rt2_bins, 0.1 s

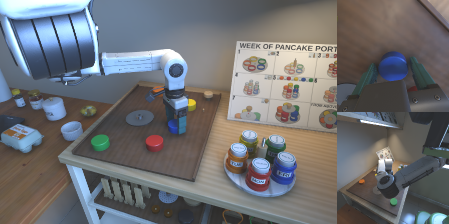R 713 -57 30, 0 0 -100, -68 -74 0, 72. Base. Camera 51 -287 531, 79 31 -54, 33 -94 -5

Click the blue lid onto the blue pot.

0 128 128 128 128 128 128 113 128 128 128
